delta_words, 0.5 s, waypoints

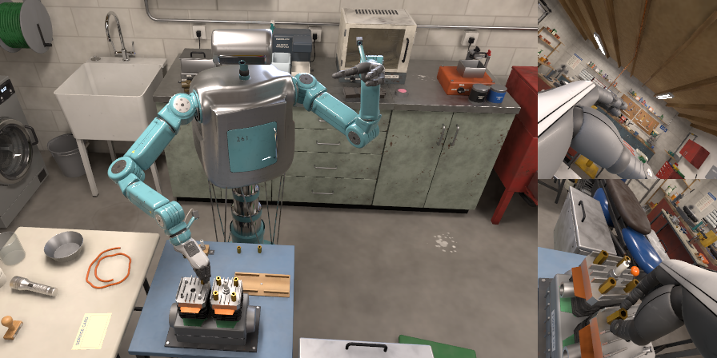R -204 1026 807, 3 100 -2, 66 -3 -75, 8, tips 15 31 124, 15 64 125, 6 45 63. L 222 463 1017, -80 -5 -60, -59 27 76, 96, tips 15 12 123, 21 -106 124, 4 -106 125. Base. Camera 2015, 0 62 78, 100 0 0

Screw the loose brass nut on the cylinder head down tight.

R right 1 near 1 tipaway 1 tipleft 2 open 1t500499500i499500500m500498508 B500500500
